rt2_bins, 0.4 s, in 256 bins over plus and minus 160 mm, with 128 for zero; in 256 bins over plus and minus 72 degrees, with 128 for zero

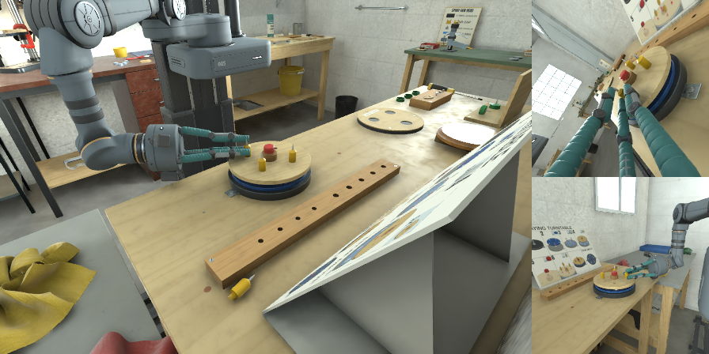R 433 -155 929, 51 86 -9, 83 -51 -21, 21. Base. Camera 911 -472 1213, -66 52 -54, 63 77 -3

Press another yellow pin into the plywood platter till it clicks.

0 128 128 133 128 128 128 232 128 128 128
